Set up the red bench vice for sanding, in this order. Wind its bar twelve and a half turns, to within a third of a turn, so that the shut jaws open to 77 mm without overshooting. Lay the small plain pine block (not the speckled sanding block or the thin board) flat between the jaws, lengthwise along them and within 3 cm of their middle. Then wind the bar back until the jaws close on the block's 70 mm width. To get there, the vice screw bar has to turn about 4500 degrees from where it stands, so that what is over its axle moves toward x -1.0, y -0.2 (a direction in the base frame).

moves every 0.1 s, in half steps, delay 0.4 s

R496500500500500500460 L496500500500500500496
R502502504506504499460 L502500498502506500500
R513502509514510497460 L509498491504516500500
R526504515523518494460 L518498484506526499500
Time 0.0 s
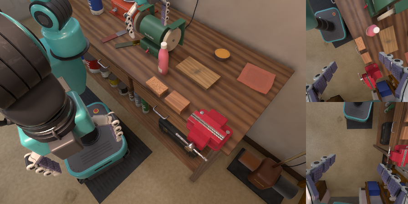C557 R467590279500600500585500553116e376522335 L495599391500600500585500553116e396503413

R536506518533522493460 L528496477508536499500
R540506522539526492460 L532494475508542499500
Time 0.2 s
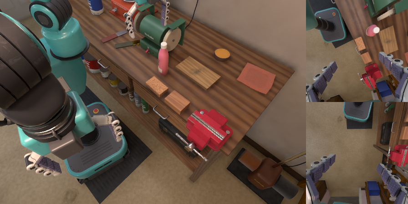C557 R467590279500600500585500553116e376522335 L494599391500600500585500553116e396503413

R543508526541528492460 L533494472508546499500
R543506526541530492462 L533494472510546497500
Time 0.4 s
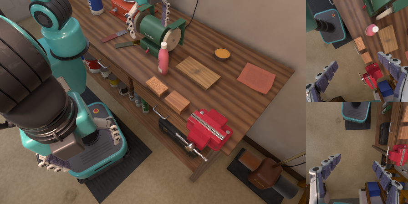C557 R468590280501600504587497550083e377523335 L495599390500600501587499548112e397503413

R543506526541530490500 L533494472510546497500
R543506526543530490500 L535494472510546497500
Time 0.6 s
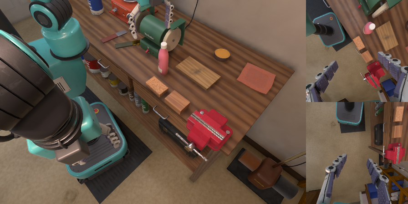C557 R471591281503599513590491544050e379525332 L498598388500600504592498539112e400503412

R545506526543528490500 L535494472510548499500
R545504524543528490500 L535494472508548499500
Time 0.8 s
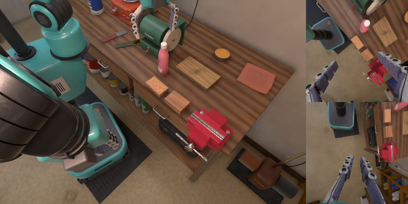C557 R475592283507597524592485535018e381529329 L501598386501600506596498527112e403503412

R545504524541530490500 L535494472508546499500
R545504524541530492500 L533492472508546497500
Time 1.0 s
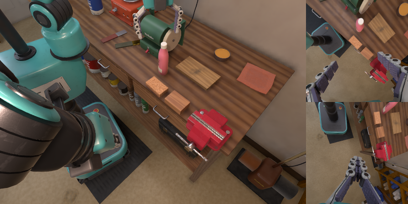C557 R479592285511593534595479525000e383532326 L504597384503600509599496515112e406503411

R545504526543530492500 L533492472510546497500
R545504524543530490500 L535492472510548497500
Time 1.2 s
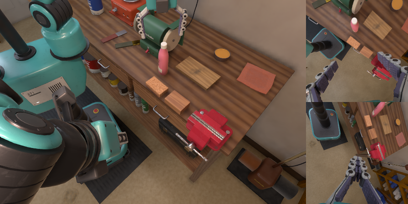C557 R483592287517588544596474515000e385535324 L507597382504599511600496501112e409503410

R545504524543530490500 L535494470510546499500
R544504522541530490500 L535494470510546499500
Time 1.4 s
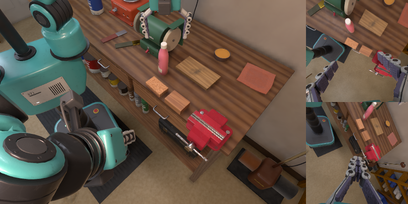C557 R486593289523582552596471504000e386538322 L510596379505599512599496488112e411503409

R545504524541528490500 L533494471510546499500
R545504524543528490500 L535494472510546497500
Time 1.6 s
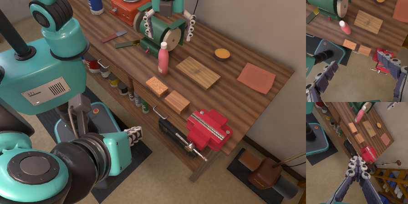C557 R490593291529575559595469492000e387541320 L513595377508599514597496475112e413503408

R545504524543528490500 L535494472510546497500
R544504522543530492500 L532494475508542497500
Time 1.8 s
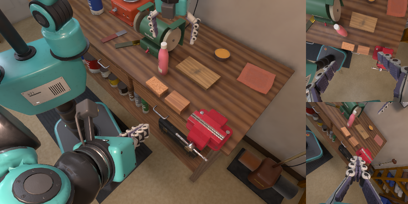C557 R494593293537567565593468480000e387542319 L516595375510598516593497462112e416504406

R544502522541530492500 L526494479506536497500
R544502522541530492500 L517496486504526500500
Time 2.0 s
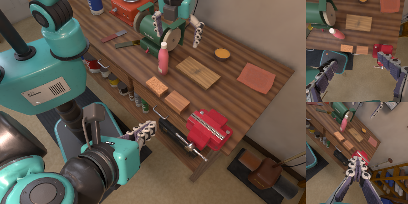C557 R498594295544558568590469470000e387543318 L519594372512598517587498451112e418504405

R544502522541530490500
R544504522541530490500
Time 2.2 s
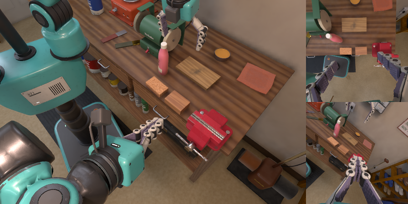C557 R502594297551549571586470459000e388544317 L522594370515597518580499440112e420505404

R544504520543530490500
R542504520543530492500
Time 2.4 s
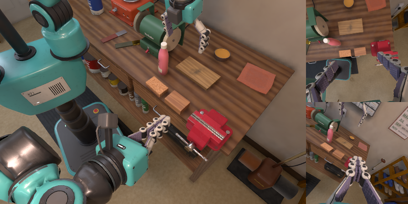C557 R506594298557539572582474449000e388545317 L525593368517597518573500432112e422505403

R542504520541528492500 L496500500500500498500
R538504520537526492500
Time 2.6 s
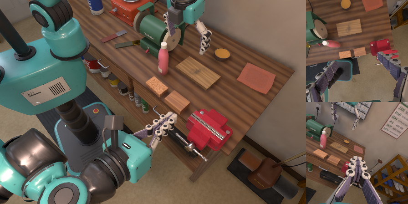C557 R510595300564530571577479439000e389545317 L526593368518597518571500429112e422505402

R534504517531522493500
R521502512523516494500
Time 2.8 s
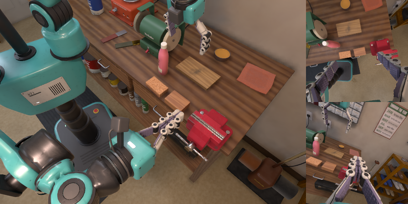C557 R514595302571519568571484431000e390546318 L526593367518597518570500429112e422505402

R511502507514510497500
hold
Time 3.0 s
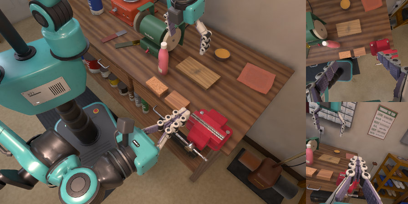C557 R518595303576510564565491424000e391547319 L526593367518597518570500429112e422505402

hold
hold
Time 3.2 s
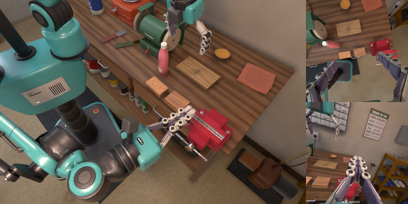C557 R521595304580503560560497420000e392548320 L526593367518597518570500429112e422505402

hold
hold
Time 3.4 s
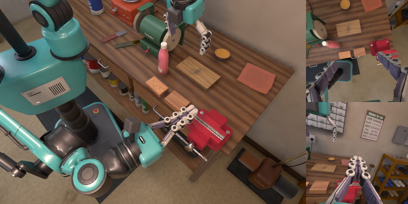C557 R522596305582500558558500418000e393549320 L526593367518597518570500429112e422505402

hold
R494498501 L494500503
hold
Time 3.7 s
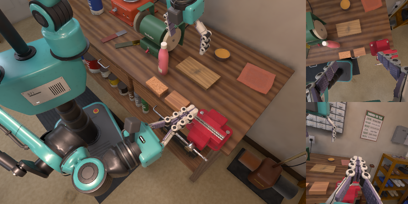C557 R522596305582500557557500418000e393549320 L526593367518597518570500429112e422505402

hold
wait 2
R496502500
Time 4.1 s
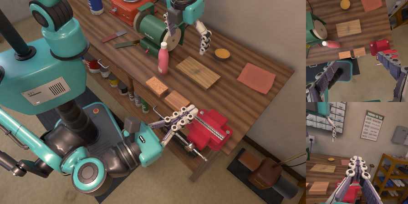C557 R522595305582500557557500418000e393548321 L526593367518597518570500429112e422505403

R496506500 L496506500
R496514500e500516500 L496514500e504514498
R496526500e500528500 L496526500e502528498
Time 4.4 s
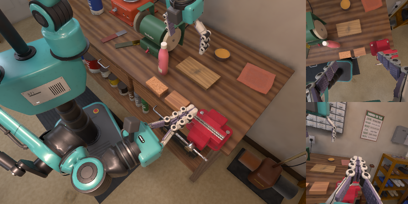C557 R521595305582500557557500418000e393548321 L525593368518597518570500429112e422505403

R498538502e500540500 L498538500e502542498
R498548502e500550500 L498548500e504550498
R498558502e502558500 L496558500e504554498
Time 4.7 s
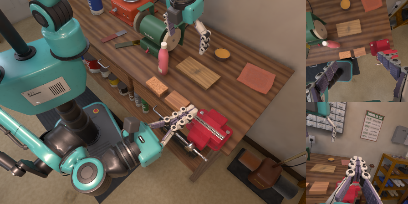C557 R521596305582500557557500418000e393548320 L525593368518597518570500429112e422505403

R496566500e504562498 L496566500e506558497
R496566500e502562498 L496566500e506558497
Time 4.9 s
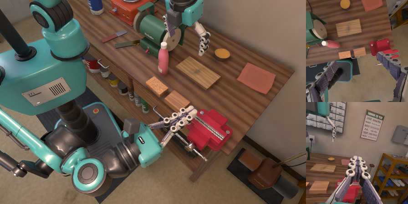C557 R521597305582500557557500418000e393550320 L525595368518597518570500429112e422507403

R496562500e502560498 L496562500e504558498
R496558500e500558500 L496558500e504558498
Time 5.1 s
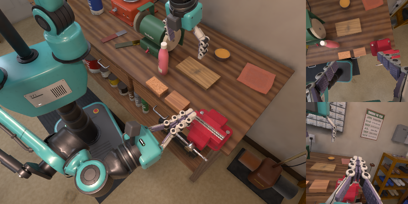C557 R521601305582500557557500418000e393554321 L525599368518597518570500429112e422510403

R496556500e500558500 L496556500e502558498
R496558500e500558500 L496558500e504558498
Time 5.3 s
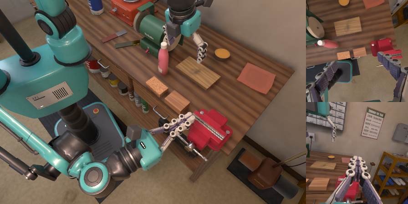C557 R522606305582500557557500418000e393559320 L525604368518597518570500429112e422515402

R498558500e500558500 L498558500e504558498
R498556500e500558500 L498556502e504556498
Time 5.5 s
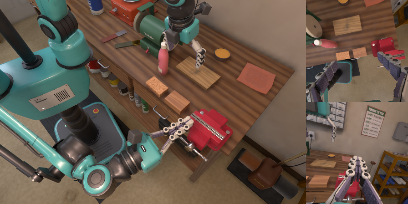C557 R521611305582500557557500418000e394563320 L525609367518597518570500429112e422519402

R498554500e500556500 L498554502e502556498
R496556502e500556500 L496556502e502556498
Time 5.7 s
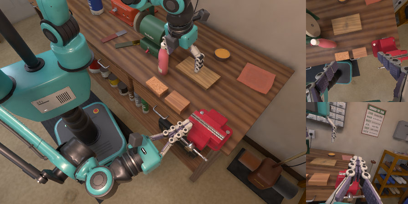C557 R521616305582500557557500418000e394568320 L525614367518597518570500429112e422524402

R496554502e500556500 L496554500e502556498
R496556500e500558500 L496556500e502558498
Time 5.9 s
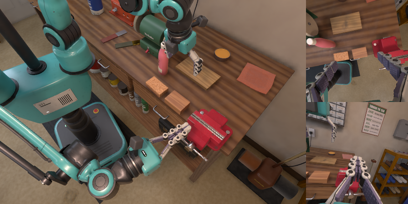C557 R521621305582500557557500418000e394573320 L525618367518597518570500429112e422528402

R498558500e500558500 L498558500e504558498
R498556500e500556500 L498556500e504556498
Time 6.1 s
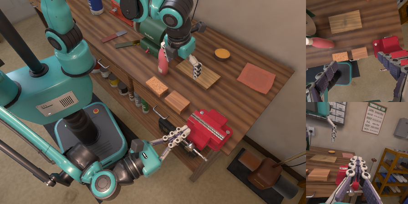C557 R522625305582500557557500418000e394577320 L525623368518597518570500429112e422533402

R498552500e500554500 L498552500e502554498
R496552500e500554500 L496552500e502554498
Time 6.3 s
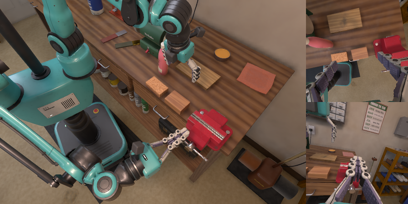C557 R521630305582500557557500418000e394582320 L525627368518597518570500429112e422537402

R496552500e500554500 L496552500e502556500
R496556500e500556500 L496556500e502556498
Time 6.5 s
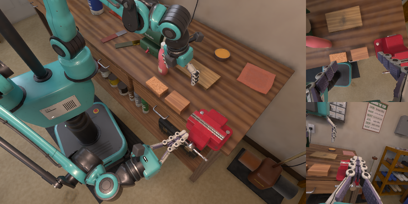C557 R521634305582500557557500418000e394586320 L525632368518597518570500429112e422542402

R498556500e500556500 L498556500e504556498
R498556500e500556500 L498556500e504556498
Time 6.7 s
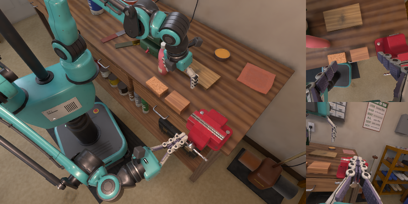C557 R522638305582500557557500418000e394591320 L525636367518597518570500429112e422546402

R498554502e500554500 L498554500e502556498
R496552502e500554500 L496552502e502556500
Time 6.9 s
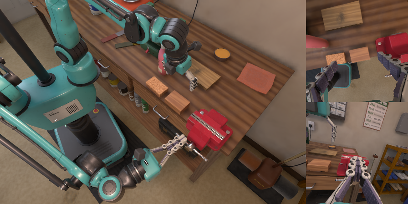C557 R521643305582500557557500418000e394595320 L525640368518597518570500429112e422551402

R496550502e498554500 L496550502e500556500
R496544500e496550502 L496544502e498558500
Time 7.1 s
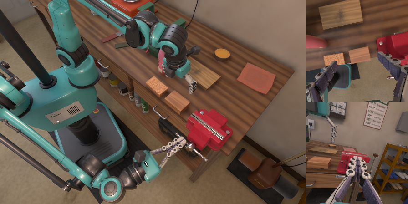C557 R521647305582500557557500418000e394599320 L525645367518597518570500429112e422555402

R498536500e498542500 L498536500e500546500
R498524500e498528500 L498524500e502530500
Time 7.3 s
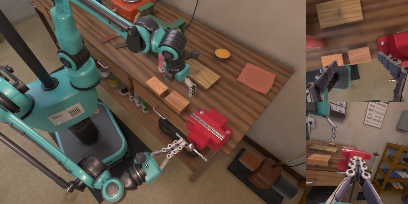C557 R521652305582500557557500418000e394604320 L525649367518597518570500429112e422559402

hold
hold
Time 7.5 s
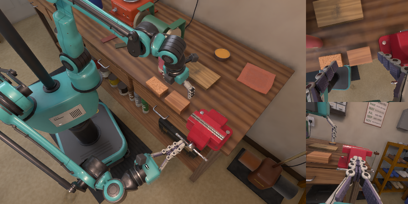C557 R521656305582500557557500418000e394608320 L525653368518597518570500429112e422564402

hold
hold
